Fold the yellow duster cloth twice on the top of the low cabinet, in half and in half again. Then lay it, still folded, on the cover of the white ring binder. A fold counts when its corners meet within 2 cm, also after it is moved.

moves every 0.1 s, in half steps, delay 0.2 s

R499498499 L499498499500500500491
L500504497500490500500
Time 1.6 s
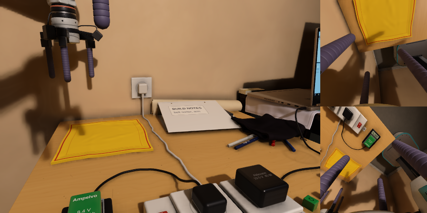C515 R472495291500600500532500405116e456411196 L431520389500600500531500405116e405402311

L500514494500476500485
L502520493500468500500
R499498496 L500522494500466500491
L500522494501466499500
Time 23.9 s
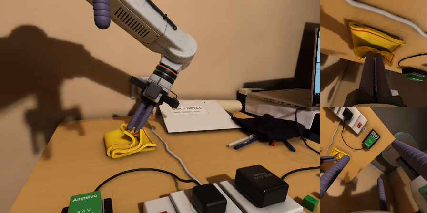C515 R472495291500600500532500405116e456411196 L481554367451585480572526436009e435454337

L501494499
L504488502501500499508
L517478506506502486500
L529468511512500472510
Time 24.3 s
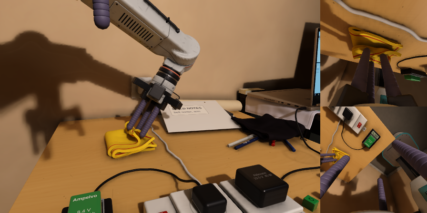C515 R472495291500600500532500405116e456411196 L482554368451585479573526437035e435456337

L527452508514500465500e475412479
L514446503513502467507
L507460499510512472500
L503482497505524482505
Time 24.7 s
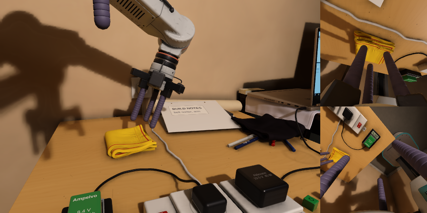C515 R472495291500600500532500405116e456411196 L488546370469594487577516438053e432443335

L502496496502530487500
L499498493500534489506
L493498490500536489500
L489496488499534487506
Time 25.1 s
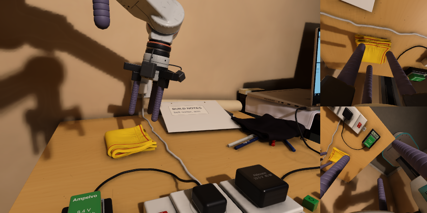C515 R472495292500600500532500405116e456411196 L488543370482598495563507423066e425429332

L488498487499534487500
L486502488500534489506
L483504488500534489500
L481504485500534489506
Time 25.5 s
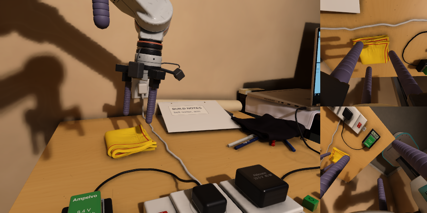C515 R472495291500600500532500405116e456411196 L486543367491600498541502409078e419423334

L479506484500534489500
L481508485500532489500
L486504491500520494500
hold
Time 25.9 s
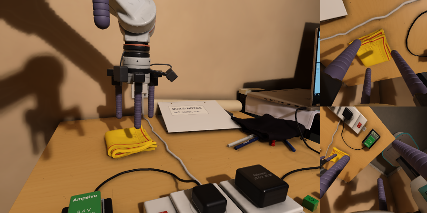C515 R472495291500600500532500405116e456411196 L483545365498600500519500402084e413419336

L500496497500500500500
hold
hold
hold
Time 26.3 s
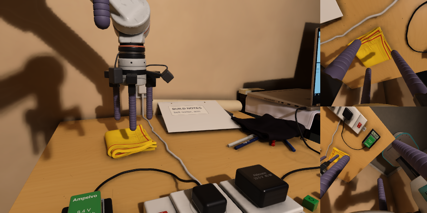C515 R472495291500600500532500405116e456411196 L482545364500600500513500401084e411418337

L497498500
L496498498
hold
L499496499
hold
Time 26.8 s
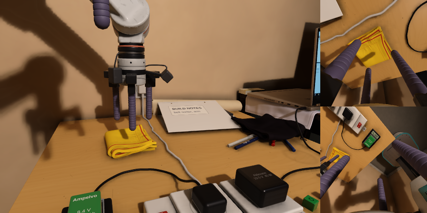C515 R472495291500600500532500405116e456411196 L481545364500600500513500401084e410418337

hold
L494524497
L492550497
L493556498
L496546498
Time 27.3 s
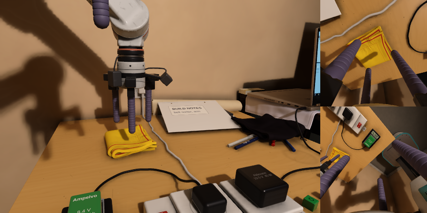C515 R472495291500600500532500405116e456411196 L480549364500600500513500401084e411419337

L497536497
L500528497501500499490
L504516496501500499490
L507508493500500500490
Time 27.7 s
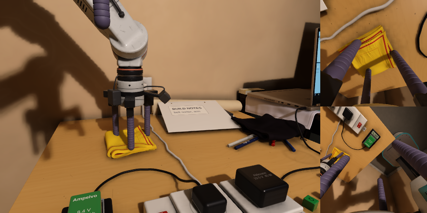C515 R472495291500600500532500405116e456411196 L480559364500600500513500401084e415424339

L512508492500500500490
L513508491500500500490
L512508492500500500490
L512506492500500500490
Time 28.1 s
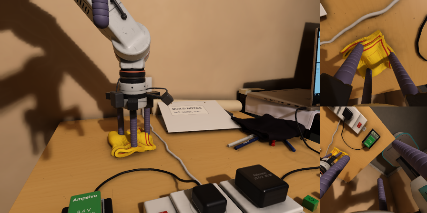C515 R472495291500600500532500405116e456411196 L482560363500600500513500401064e418426338

L510508491500500500490
L513508491500500500490
L512508492500500500490
L510508491500500500490
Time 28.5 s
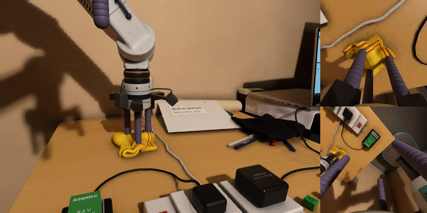C515 R472495291500600500532500405116e456411196 L485560362500600501513501401045e419427337

L503508494499500501490
L499508496497500500490
L494508497499500499490
L494508497500500500490
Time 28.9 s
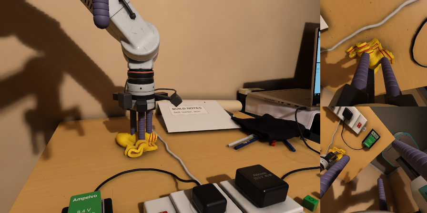C515 R472495291500600500532500405116e456411196 L487560362500600500513500401029e420428337

L494508497501500501490
L494508497500500500490
L494508497499500501490
L496504498499500501490
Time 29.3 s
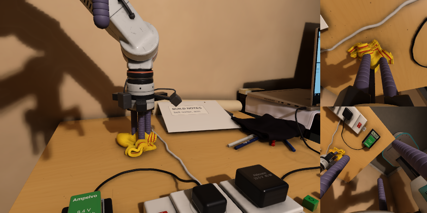C515 R472495291500600500532500405116e456411196 L487560361501600501513501401024e420427337

L496482498501500501490
L496456498
L500430500500500500500
L504418504
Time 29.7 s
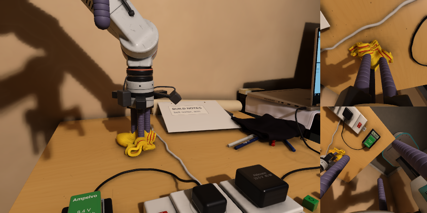C515 R472495292500600500532500405116e456411196 L487556362500600501513500401022e418424336

L518420519
L530430532
L522458524
L507486507
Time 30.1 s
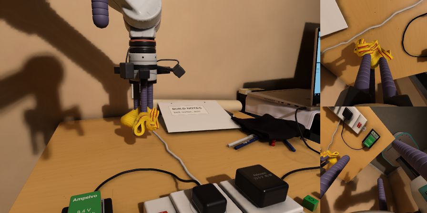C515 R472495291500600500532500405116e456411196 L490539366500600500513500401022e414420336

hold
hold
hold
hold
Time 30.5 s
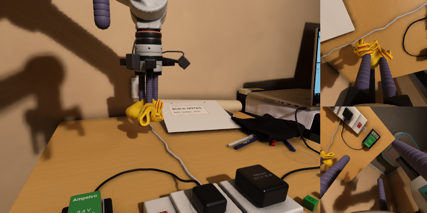C515 R472495291500600500532500405116e456411196 L491537367500600500513500401022e414420336

L500498497
hold
L500498497
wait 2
L516488532510506499500
L536478568517510498500e521528508
L545478584521512497500
